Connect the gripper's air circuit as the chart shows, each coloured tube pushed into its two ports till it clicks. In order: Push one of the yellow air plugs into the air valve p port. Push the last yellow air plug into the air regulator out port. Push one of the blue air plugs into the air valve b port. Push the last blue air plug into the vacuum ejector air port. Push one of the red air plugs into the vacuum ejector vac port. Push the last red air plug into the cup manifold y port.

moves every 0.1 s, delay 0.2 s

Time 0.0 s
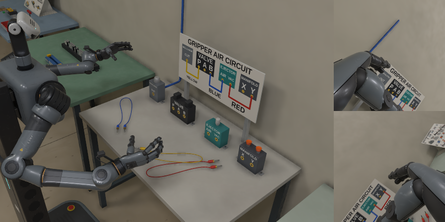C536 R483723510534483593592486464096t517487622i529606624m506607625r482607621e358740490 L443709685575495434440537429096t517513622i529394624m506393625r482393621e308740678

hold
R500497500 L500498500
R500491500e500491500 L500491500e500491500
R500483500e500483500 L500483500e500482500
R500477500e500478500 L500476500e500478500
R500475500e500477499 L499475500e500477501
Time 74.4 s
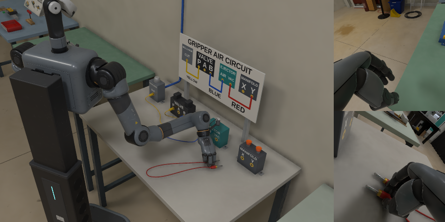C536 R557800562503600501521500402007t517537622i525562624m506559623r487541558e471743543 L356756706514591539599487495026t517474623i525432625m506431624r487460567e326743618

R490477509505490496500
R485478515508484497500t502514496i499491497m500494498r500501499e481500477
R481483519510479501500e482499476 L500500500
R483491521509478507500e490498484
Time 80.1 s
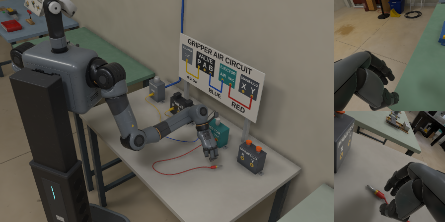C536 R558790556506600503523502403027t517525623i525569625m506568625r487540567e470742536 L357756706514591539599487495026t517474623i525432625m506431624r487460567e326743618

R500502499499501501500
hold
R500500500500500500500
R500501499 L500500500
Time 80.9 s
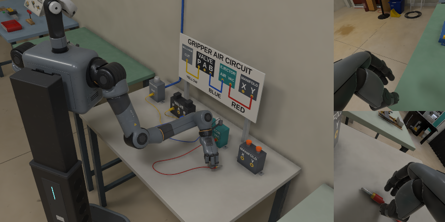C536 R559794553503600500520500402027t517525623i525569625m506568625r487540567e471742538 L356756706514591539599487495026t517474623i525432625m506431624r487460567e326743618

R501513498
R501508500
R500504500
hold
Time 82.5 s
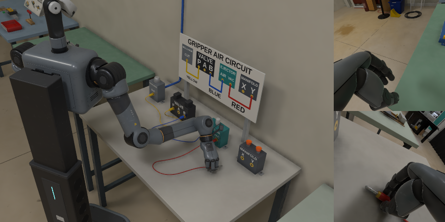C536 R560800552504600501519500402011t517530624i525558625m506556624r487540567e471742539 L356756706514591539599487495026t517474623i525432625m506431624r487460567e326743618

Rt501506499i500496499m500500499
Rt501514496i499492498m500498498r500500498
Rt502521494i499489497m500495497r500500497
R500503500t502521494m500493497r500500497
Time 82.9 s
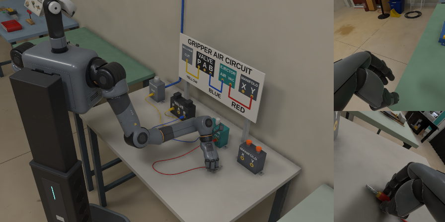C536 R560800552503600501519500402010t517530624i524558625m506554624r487540566e471742539 L356756706514591539599487495026t517474623i525432625m506431624r487460567e326743618

Rt502519494r500500497
Rt502519493i499489496m500492496r500500497
Ri499488496r500500497
Rr500500497
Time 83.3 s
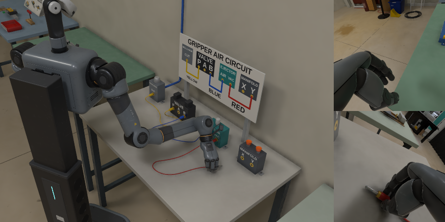C536 R559800552503600501519500402007t516533624i524558625m506554624r487541562e472742539 L356756706514591539599487495026t517474623i525432625m506431624r487460567e326743618

hold
R500498499r500501497
R501492498500499500500
R507480491500495496500e498496484
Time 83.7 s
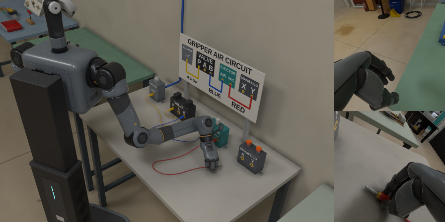C536 R559800552503600501519500402007t516532623i524557625m506554624r487541559e471742539 L356756706514591539599487495026t517474623i525432625m506431624r487460567e326743618

R514472482500490494500r500501499e497493473
R524473470500483494500e499489466
R534480462500478496500e504484464
R540492461501477503500e516480471
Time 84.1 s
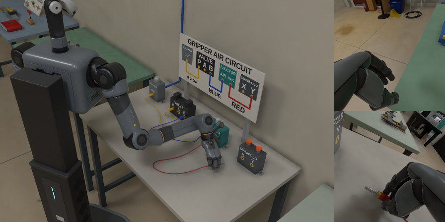C536 R564792547509600501529499404007t516533623i524557625m506554624r487542557e471739529 L356756706514591539599487495026t517474623i525432625m506431624r487460567e326743618

R541503466502479509500
R533508477502485510500
R521508488502491508500 L500500501
R509505496
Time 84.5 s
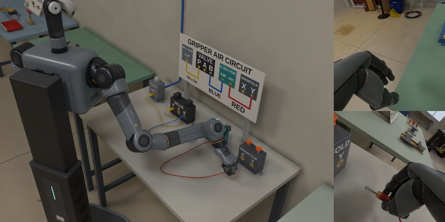C536 R580790531501600505557504418007t516533623i524557625m506554624r486542557e480731521 L357756706514591539599487495026t517474623i525432625m506431624r487460567e326743618

R502501499
hold
hold
R504500503
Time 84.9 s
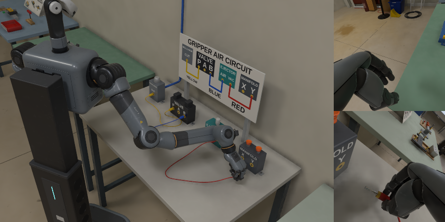C536 R583791529495600507561508421007t516533623i524557625m506554624r486542557e483730522 L356756706514591539599487495026t517474623i525432625m506431624r487460567e326743618

R508500506500501499500
R514499511501503498500
R519498515501504498500
R520498516501503499500
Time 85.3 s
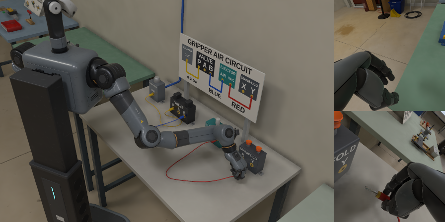C536 R587791532497600508560508420007t516533623i524557625m506554624r486542557e486730525 L356756706514591539599487495026t517474623i525432625m506431624r487460567e326743618

R518499515501503499500
R514500512
R511499509
R509500507 L500500500
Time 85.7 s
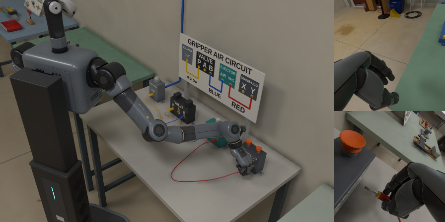C536 R594791538498600509556508418007t516533623i524557625m506554624r486542557e493727534 L356756706514591539599487495026t517474623i525432625m506431624r487460567e326743618

R509500507
R509499507
R509499508 L500500500
R510498510 L500500500
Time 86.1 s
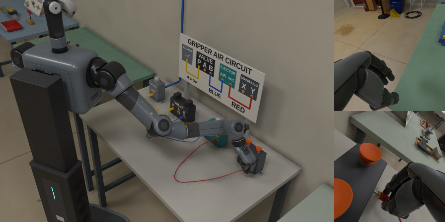C536 R598791540498600509556508418007t515533623i524557625m506554624r486542557e497725539 L356756706514591539599487495026t517474623i525432625m506431624r487460567e326743618

R510499510 L500500500
R511499511
R511499511
R512500512 L501501501
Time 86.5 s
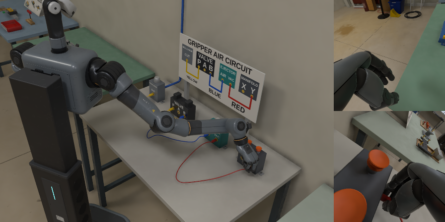C536 R600791542498600508555508417007t513532623i524557625m506554624r486542557e500724543 L356756706514591539599487495026t517474623i525432625m506431624r487460567e326743618

R512500512
hold
R508501509501499499500
R505499507
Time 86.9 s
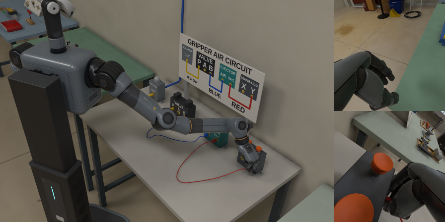C536 R602791543498600508556508417007t513532623i524556625m506554624r486542557e502722545 L356756705514591539599487495026t517474623i525432625m506431624r487460567e326743618

hold
R505500507 L503500502
R505500506t506519494
R504500505t505514496i500495497m500497498r500500502
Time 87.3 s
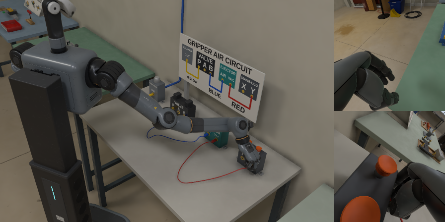C536 R602791544498600508556508417007t513532623i524557625m506554624r486542557e502722545 L355756705514591539599487495026t517474623i525432625m506431624r487460567e326743618

R503500503500500500500t504502499i501505499m500507500r500498506
R502500502t504494500i501511500m500513500r500498507
R500499500t504493501i501510500m500513501r500498507 L502500501
R496499495t502493501m500510501r500500505 L502500501
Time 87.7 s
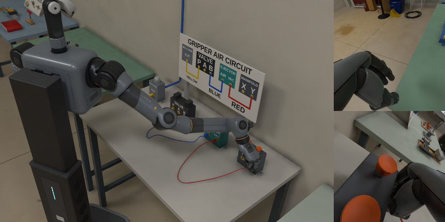C536 R603791545498600508556508417014t516531623i525562624m506561624r487540562e502722545 L356756706514591539599487495026t517474623i525432625m506431624r487460567e326743618

R491495490t500497501m500503501 L501500500
R482484485499499499500 L500500499
R472474482499497497500m500498500 L500500499
R465466482497493493500e455518453
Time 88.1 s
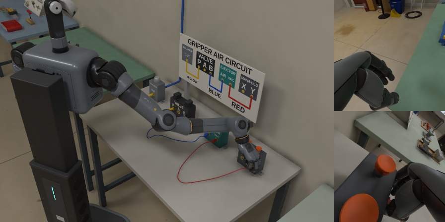C536 R600789542498600508556508418028t517525624i525569625m506570625r487540567e497725538 L356756706514591539599487495026t517474623i525432625m506431624r487460567e326743618

R461461483496489489500t500499499m500500499e446516454
R458459487495486485500t500497499i500502500m500503499e441509454 L498500500
R458460490495485484500t500499500i500501500m500501500e440500455
R465468493497488488500t500495500i500505500m500505500
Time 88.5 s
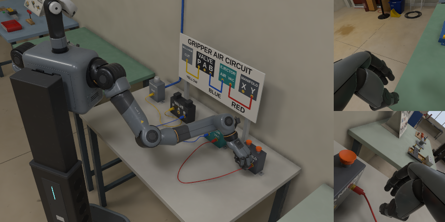C536 R585774534511599504566495425027t517525624i526569625m506568624r487540567e474732517 L357756706514591539599487495026t517474623i525432625m506431624r487460567e327743618

R476478495498492492500
R489489499m500503500 L500500500
R498498501500498499500t500499500
R501501501
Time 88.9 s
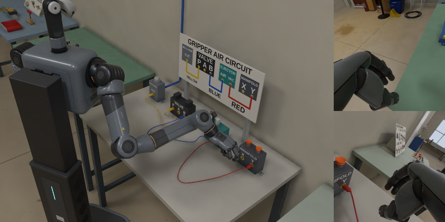C536 R572762531527596501575480437037t517520623i526573625m506573624r487540567e459730508 L356756706514591539599487495026t517474623i525432625m506431624r487460567e326743618

hold
hold
hold
hold
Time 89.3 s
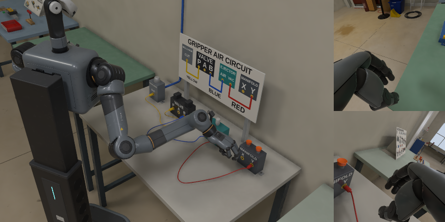C536 R573762532527596502575480437038t517519623i526574625m506574624r487540567e459730507 L356756706514591539599487495026t517474623i525432625m506431624r487460567e326743618

R499500500
hold
hold
L500500500
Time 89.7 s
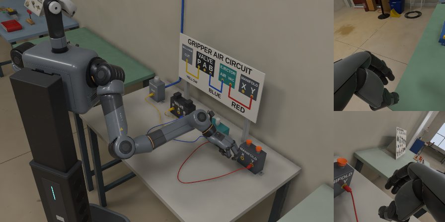C536 R572762532527596502575480437038t517519623i526574625m506574624r487540567e459730507 L356756706514591539599487495026t517474623i525432625m506431624r487460567e326743618

hold
hold
hold
hold
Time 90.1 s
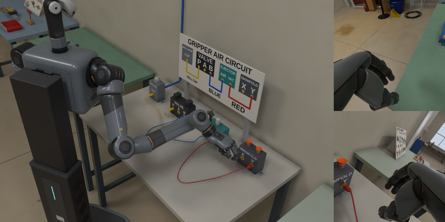C536 R572762532527596502575480437038t517519623i526574625m506574624r487540567e459730507 L356756706514591539599487495026t517474623i525432625m506431624r487460567e326743618

hold
hold
hold
hold
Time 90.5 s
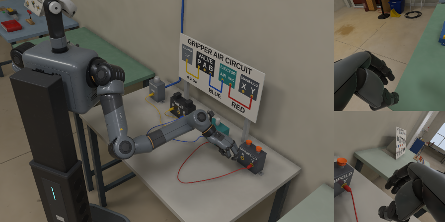C536 R572762532527596502575480437038t517519623i526574625m506574624r487540567e459730507 L356756706514591539599487495026t517474623i525432625m506431624r487460567e326743618

hold
hold
hold
hold
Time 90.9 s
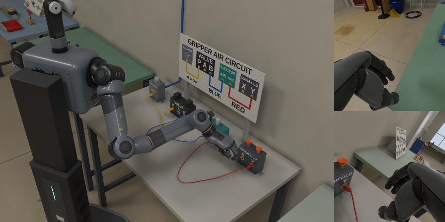C536 R572762532527596502575480437038t517519623i526574625m506574624r487540567e459730507 L356756706514591539599487495026t517474623i525432625m506431624r487460567e326743618

done
